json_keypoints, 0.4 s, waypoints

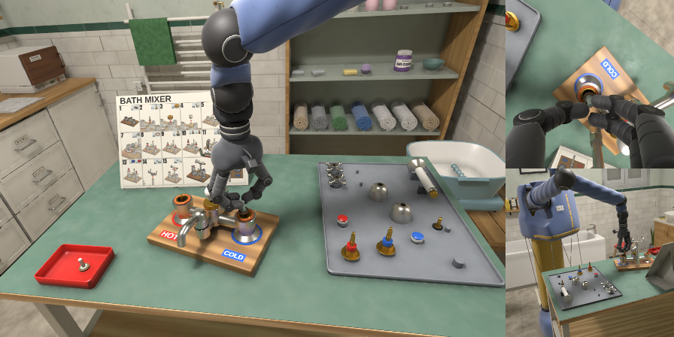R 737 -18 119, 1 1 -100, 3 100 1, 0, tips 0 -12 158, 15 11 160, -15 9 159. Base. Camera 227 148 552, 78 -31 -54, -40 -92 -6
{"arm": {"points": [735.7, -19.1, 239.2, 737.0, -28.3, 119.1, 737.6, -8.3, 119.3], "thumb": [0.0, -12.3, 158.4], "index": [15.2, 11.0, 160.0], "middle": [-15.2, 8.6, 159.3]}, "base": [0.0, 0.0, 0.000]}

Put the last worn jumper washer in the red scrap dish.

{"arm": {"points": [746.8, 47.8, 280.3, 746.9, 38.6, 160.2, 750.0, 58.9, 160.4], "thumb": [0.0, -9.4, 156.7], "index": [15.2, 8.0, 158.2], "middle": [-15.2, 6.9, 158.4]}}
